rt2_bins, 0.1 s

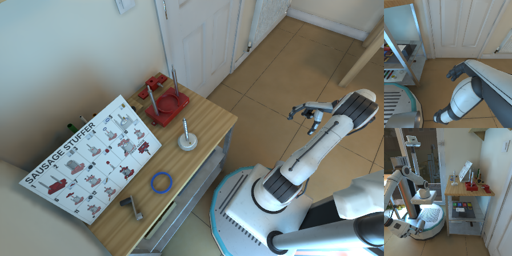R 111 -491 560, 6 50 -87, 94 -32 -12, 118, tips 22 -3 177, 34 136 178, 9 136 178, -14 57 94, -30 55 85. Base. Camera 157 374 1614, 36 -37 -86, -77 -63 -5

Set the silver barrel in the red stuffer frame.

0 123 135 114 138 124 137 34 128 128 128 128 128 128 128 128 128 128 128 128 128 128 128 128 128 128
